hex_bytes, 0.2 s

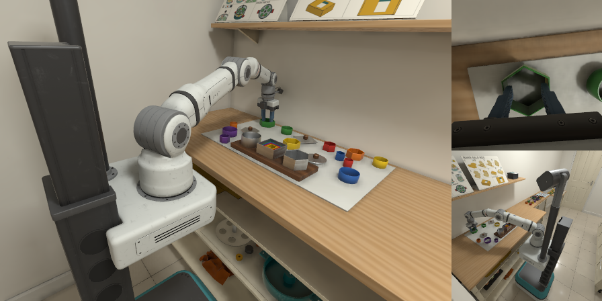R 247 397 1239, 11 99 9, 63 0 -78, 46. Base. Camera 433, 2 43 90, 100 -4 0

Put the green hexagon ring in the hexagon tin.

8017FF80780080080084A800800800
